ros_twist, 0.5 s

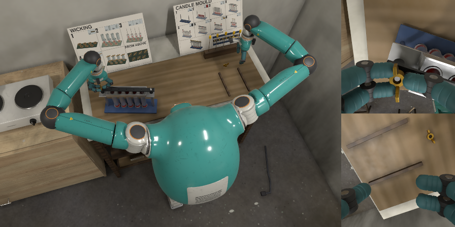R 397 -393 1062, 1 1 -100, 94 -33 1, 49, tips 0 -40 139, 12 26 131, -12 27 131. L 412 349 1050, 3 7 -100, -3 -100 -7, 6, tips 0 13 129, 12 -10 130, -12 -8 130. Base. Camera -417 200 2193, 46 -11 -88, -27 -96 -2

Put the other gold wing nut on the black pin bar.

right_twist: {linear: {x: 0.065, y: 0.008, z: -0.084}, angular: {x: 0.00, y: 0.00, z: 0.20}}
right_gripper: {position: 0.030}
right_thumb: {thumb_x: 0.000, thumb_y: 0.024, thumb_z: -0.008}
right_index: {index_x: 0.000, index_y: 0.001, index_z: -0.001}
right_middle: {middle_x: 0.000, middle_y: 0.000, middle_z: 0.000}
left_twist: {linear: {x: 0.000, y: 0.000, z: 0.000}, angular: {x: 0.00, y: 0.00, z: 0.00}}
left_gripper: {position: 0.000}
left_thumb: {thumb_x: 0.000, thumb_y: 0.000, thumb_z: 0.000}
left_index: {index_x: 0.000, index_y: 0.000, index_z: 0.000}
left_middle: {middle_x: 0.000, middle_y: 0.000, middle_z: 0.000}
cmd_vel: {linear: {x: 0.000, y: 0.000}, angular: {z: 0.000}}
